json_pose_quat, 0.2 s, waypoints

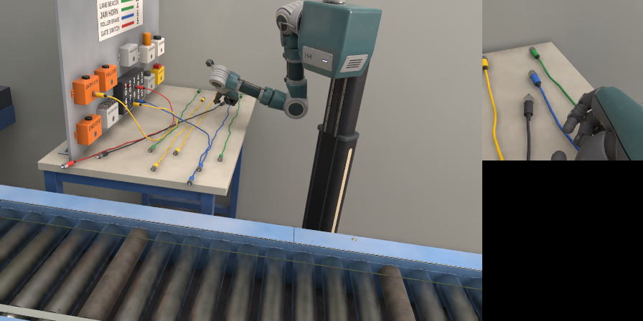R 108 -499 892, 1 -52 -85, -100 -4 1, 12, tips 18 28 106, 17 66 108, 7 43 74, -10 40 66, -22 39 60. Base. Camera 1139 989 1486, -56 -71 -43, -81 58 9
{"arm": {"position": [0.108, -0.499, 0.892], "rotation": [0.191, 0.695, -0.666, 0.191], "gripper": 0.012, "thumb": [0.018, 0.028, 0.106], "index": [0.017, 0.066, 0.108], "middle": [0.007, 0.043, 0.074], "ring": [-0.010, 0.040, 0.066], "little": [-0.022, 0.039, 0.060]}, "base": [0.000, 0.000, 0.000]}

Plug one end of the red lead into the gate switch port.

{"arm": {"thumb": [0.018, 0.028, 0.107], "index": [0.018, 0.066, 0.108], "middle": [0.006, 0.043, 0.073], "ring": [-0.010, 0.040, 0.065], "little": [-0.021, 0.039, 0.060]}}
